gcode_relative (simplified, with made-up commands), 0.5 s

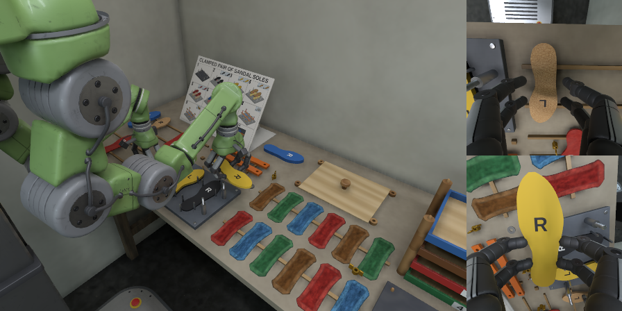R 459 -136 107, 0 0 -100, -97 23 0, 42, tips 18 -30 130, 18 28 130, -18 25 130, -18 -26 130. L 368 167 42, 0 0 -100, 0 100 0, 55, tips 19 35 146, 18 -35 146, -18 -36 146, -18 36 146. Base. Camera -74 -647 709, 59 55 -59, 67 -74 -1

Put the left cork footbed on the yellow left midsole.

T1 G91 G1 X-28.1 Y21.8 Z-6.3 A-0.1 B0.0 C40.3 S27.4
T2 G91 G1 X0.0 Y0.0 Z0.0 A0.0 B0.0 C0.0 S55.0
